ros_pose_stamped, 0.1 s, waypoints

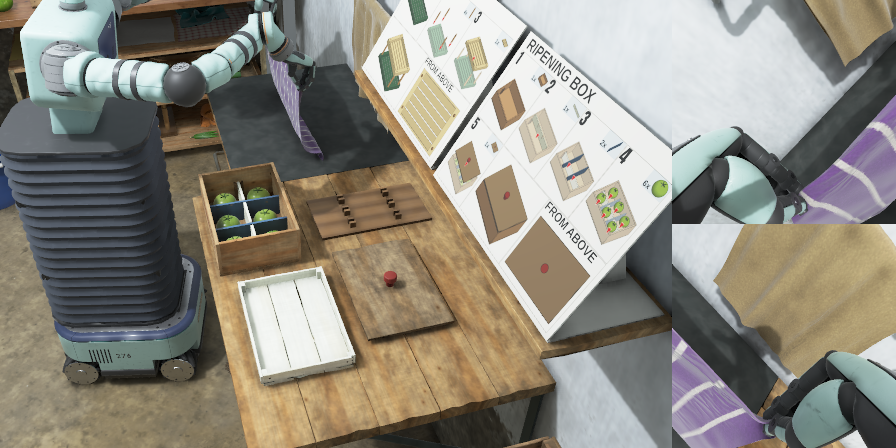R 606 -72 241, 1 0 -100, 97 23 1, 0, tips 12 30 104, 17 35 103, 4 35 104. L 502 345 240, 1 0 -100, -97 -25 -1, 0, tips 13 -27 103, 18 -37 104, 4 -36 104. Base. Camera 622 -1765 1149, 3 78 -63, 100 -4 0
right_pose: {position: {x: 0.6061, y: -0.0716, z: 0.2412}, orientation: {x: 0.619, y: 0.785, z: 0.004, w: 0.001}}
right_gripper: {position: 0.0000}
right_thumb: {thumb_x: 0.0115, thumb_y: 0.0302, thumb_z: 0.1035}
right_index: {index_x: 0.0174, index_y: 0.0354, index_z: 0.1030}
right_middle: {middle_x: 0.0038, middle_y: 0.0351, middle_z: 0.1036}
left_pose: {position: {x: 0.5021, y: 0.3455, z: 0.2400}, orientation: {x: -0.790, y: 0.613, z: -0.004, w: 0.002}}
left_gripper: {position: 0.0000}
left_thumb: {thumb_x: 0.0127, thumb_y: -0.0273, thumb_z: 0.1034}
left_index: {index_x: 0.0177, index_y: -0.0374, index_z: 0.1038}
left_middle: {middle_x: 0.0039, middle_y: -0.0361, middle_z: 0.1043}
base: {forward: 0.0000, left: 0.0000, turn_left: 0.000}

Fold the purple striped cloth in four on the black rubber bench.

right_pose: {position: {x: 0.5843, y: -0.0781, z: 0.2196}, orientation: {x: 0.615, y: 0.789, z: -0.001, w: 0.004}}
right_thumb: {thumb_x: 0.0185, thumb_y: 0.0657, thumb_z: 0.0817}
right_index: {index_x: 0.0140, index_y: 0.0137, index_z: 0.0883}
right_middle: {middle_x: 0.0050, middle_y: 0.0248, middle_z: 0.0969}
left_pose: {position: {x: 0.4806, y: 0.3389, z: 0.2190}, orientation: {x: -0.787, y: 0.616, z: -0.004, w: 0.002}}
left_gripper: {position: 0.0010}
left_thumb: {thumb_x: 0.0182, thumb_y: -0.0638, thumb_z: 0.0834}
left_index: {index_x: 0.0131, index_y: -0.0136, index_z: 0.0871}
left_middle: {middle_x: 0.0047, middle_y: -0.0246, middle_z: 0.0962}
base: {forward: 0.0001, left: 0.0004, turn_left: 0.000}
